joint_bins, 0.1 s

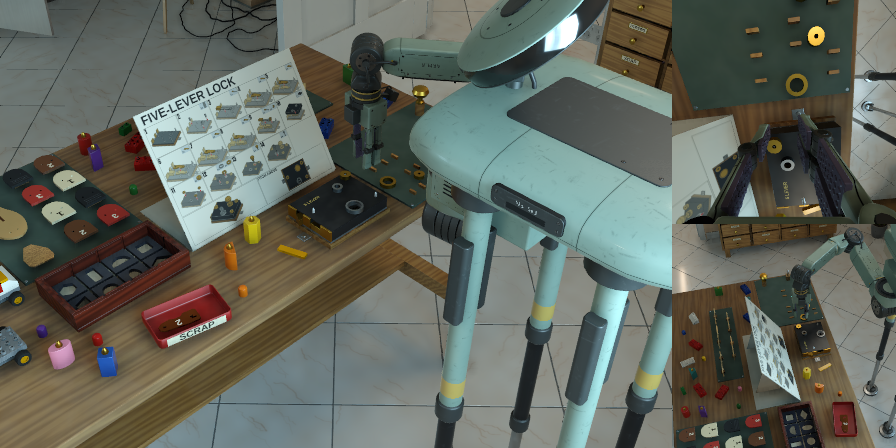R joints 84 108 -76 122 -68 92 137, 592 -126 899, 0 0 -100, -99 12 0, 35. Torso joints 582. Base. Camera -488 1015 1960, 56 -54 -63, -70 -71 0

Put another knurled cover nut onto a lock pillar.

138 120 130 129 123 134 81 74 128 128 128 128
